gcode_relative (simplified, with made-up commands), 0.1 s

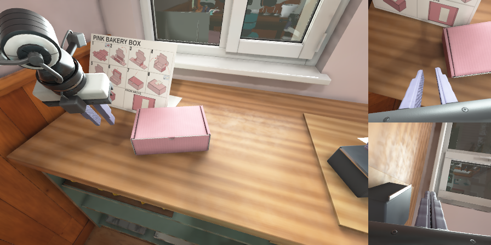R 372 -487 148, 98 -3 -17, 17 -1 98, 0. L 531 183 152, 41 0 -91, -1 -100 0, 27. Base. Camera 154 -8 455, 75 -7 -66, -9 -100 0

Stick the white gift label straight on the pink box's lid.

T1 G91 G1 X6.2 Y11.3 Z6.6 A0.0 B-0.2 C2.0 S0.0
